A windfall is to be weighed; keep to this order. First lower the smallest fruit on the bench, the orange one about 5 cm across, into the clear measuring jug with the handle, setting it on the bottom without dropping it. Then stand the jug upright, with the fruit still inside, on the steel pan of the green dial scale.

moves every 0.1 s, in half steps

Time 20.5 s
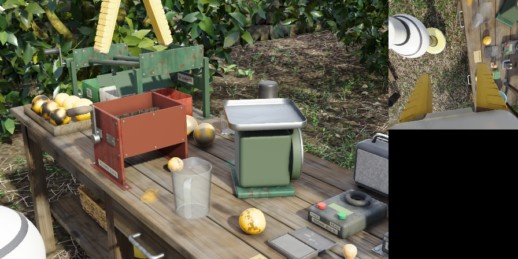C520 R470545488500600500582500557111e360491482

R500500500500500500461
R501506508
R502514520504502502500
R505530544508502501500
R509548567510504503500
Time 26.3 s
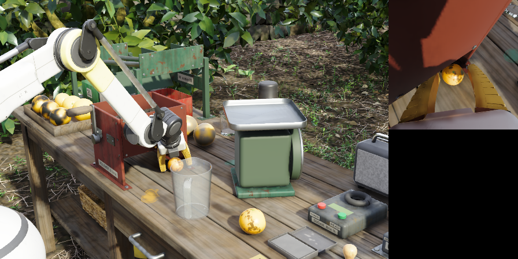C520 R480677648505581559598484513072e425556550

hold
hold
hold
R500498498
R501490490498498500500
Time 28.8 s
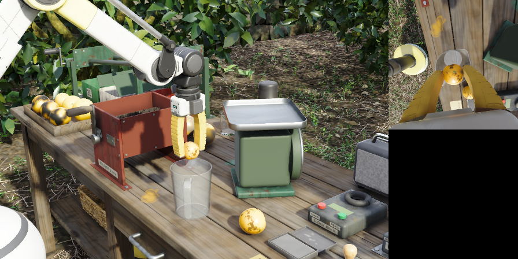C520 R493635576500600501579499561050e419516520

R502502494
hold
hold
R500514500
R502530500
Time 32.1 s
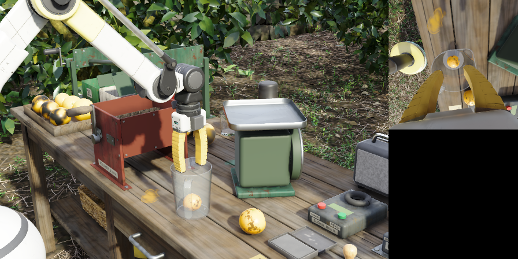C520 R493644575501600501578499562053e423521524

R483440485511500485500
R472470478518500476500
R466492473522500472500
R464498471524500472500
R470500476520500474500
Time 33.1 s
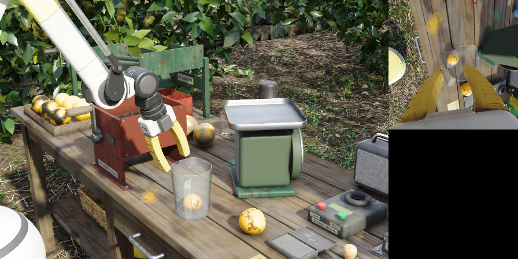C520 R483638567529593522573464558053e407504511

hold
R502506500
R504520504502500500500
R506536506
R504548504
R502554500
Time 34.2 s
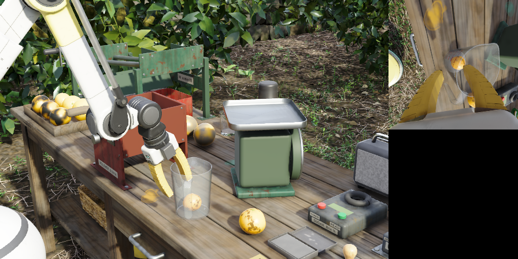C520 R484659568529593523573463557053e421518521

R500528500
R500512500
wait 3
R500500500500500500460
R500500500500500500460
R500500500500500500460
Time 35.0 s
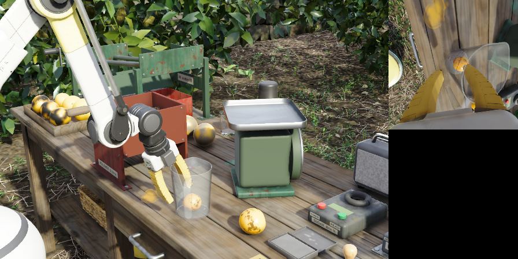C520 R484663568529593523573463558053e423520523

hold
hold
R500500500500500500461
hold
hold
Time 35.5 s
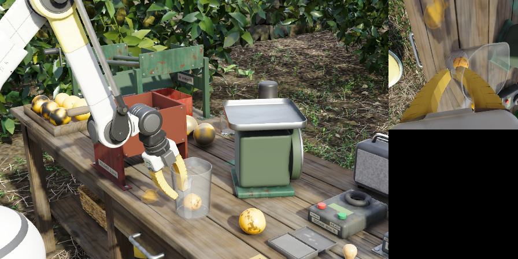C520 R484663568529593523573463558014e423520523

hold
hold
R500490500
R500474500
R500448500
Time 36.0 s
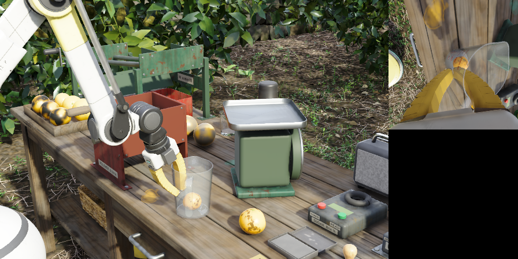C520 R484661568529593523573464558002e422519522

R498418498
R498396498
R498386498
R500386500
R502384502
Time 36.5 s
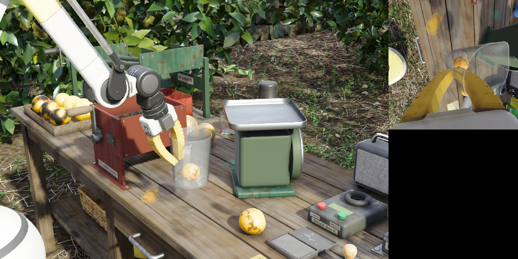C520 R484635568528593522573464558002e405503510

R502382502
R502386502
R509388507
R521390516
R541402531
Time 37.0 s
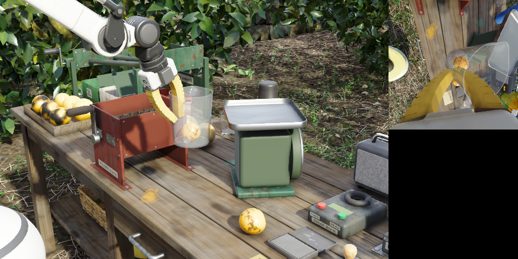C520 R486604569528593522573464558002e390495499

R562424549
R581448564
R590474569
R594490573
R594498573
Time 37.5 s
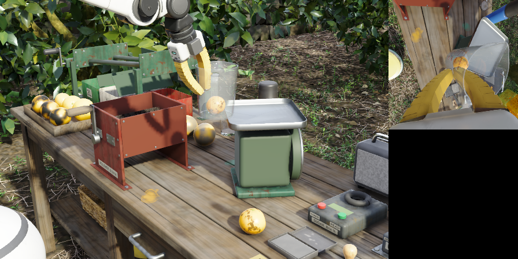C520 R506592585528593522573464558002e402501508

R592500573
R590500573
R592500573
R592502571
R579502560
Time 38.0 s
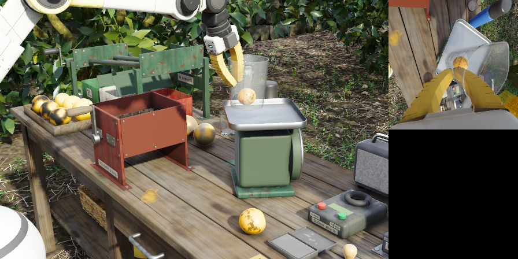C520 R530592603528594522574465558002e423521523

R554500544
R530498526
hold
hold
hold
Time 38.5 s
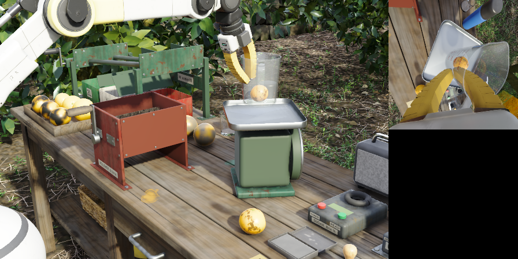C520 R538592609529593523573463558002e429531528

hold
R500510500
R500522500
R500534500
R500538500
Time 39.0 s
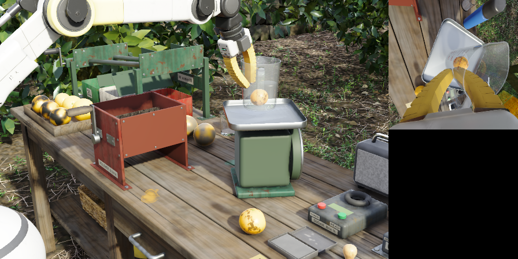C520 R538597609529593523573463558002e429531528

R500532500
R500524500
R500518500
R500512500
R498508500
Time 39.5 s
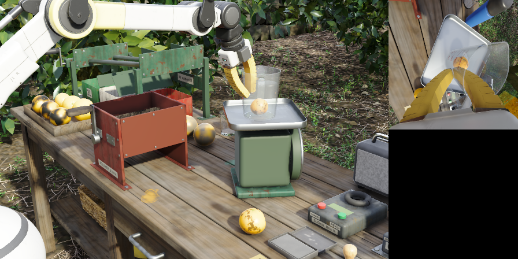C520 R538604609529593523573463558002e430532529

hold
hold
R500498500
hold
hold
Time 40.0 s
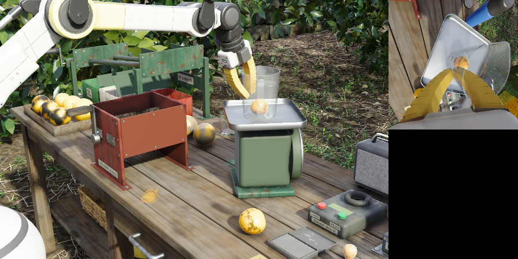C520 R538604609529593523573463558002e430532529

hold
R500500500500500500540
hold
hold
hold
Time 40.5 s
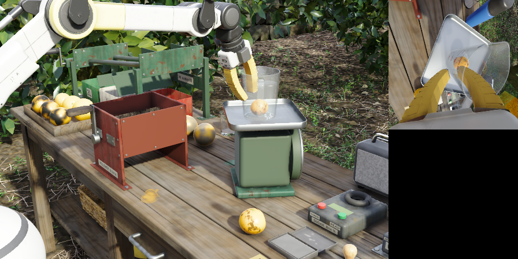C520 R538604609529593523573463558034e430532529

hold
hold
hold
R500490500
R500476500
R500456498
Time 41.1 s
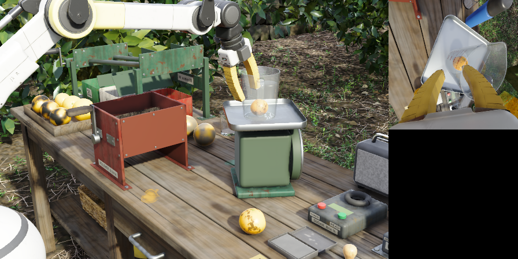C520 R538602609529593523573463558047e430532529

R500434498
R500422500
R500418500
R487424491
R470432476
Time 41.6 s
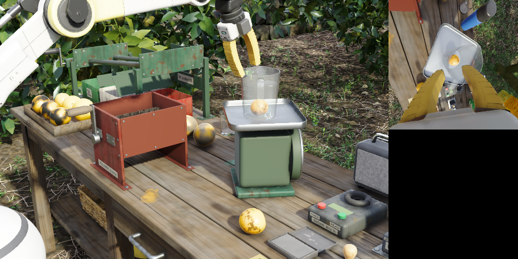C520 R537583609528593522573464558047e429530528

R451438464
R440448457
R449464462
R464476473
R481488485
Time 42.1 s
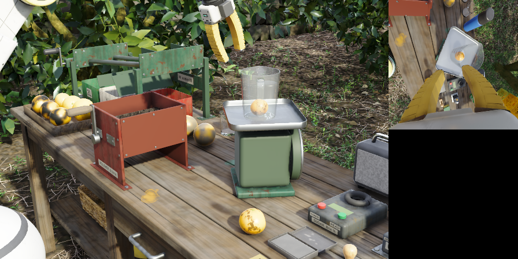C520 R524570599529593523573463557047e416513518

hold
hold
hold
hold
hold
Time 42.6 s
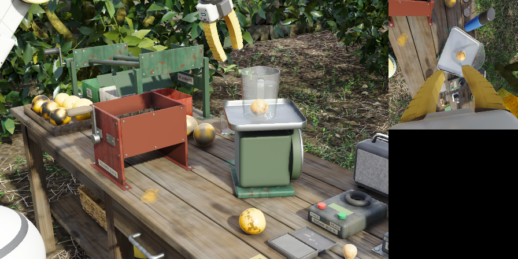C520 R524570599529593523573463558047e415512518

hold
hold
hold
hold
hold
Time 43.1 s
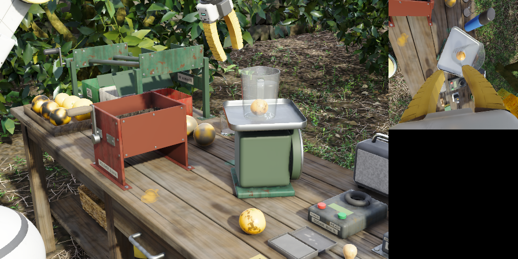C520 R524570599529593523573463558047e415512518

done
